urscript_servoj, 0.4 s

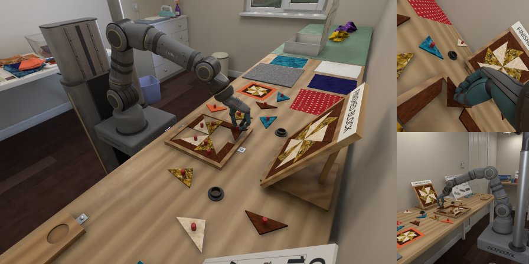R joints -2 14 7 97 -2 32 -1, 555 88 54, 0 -2 -100, 98 19 -1, 3, tips 13 30 104, 18 43 105, 4 49 105. Torso joints 357. Base. Camera 782 -443 462, -48 64 -60, 82 57 -5
servoj([-0.0396, 0.2495, 0.1244, 1.6928, -0.0400, 0.5633, -0.0146])
rq_move(245)
set_thumb([0.013, 0.030, 0.104])
set_index([0.018, 0.043, 0.105])
set_middle([0.004, 0.049, 0.105])
set_torso([0.357])
set_base([0.000, 0.000, 0.0000])

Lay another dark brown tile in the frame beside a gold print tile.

servoj([-0.1491, 0.3158, 0.0629, 1.6381, -0.2105, 0.6320, 0.1760])
rq_move(255)
set_thumb([0.013, 0.034, 0.103])
set_index([0.018, 0.042, 0.104])
set_middle([0.004, 0.046, 0.104])
set_base([0.000, 0.000, -0.0001])
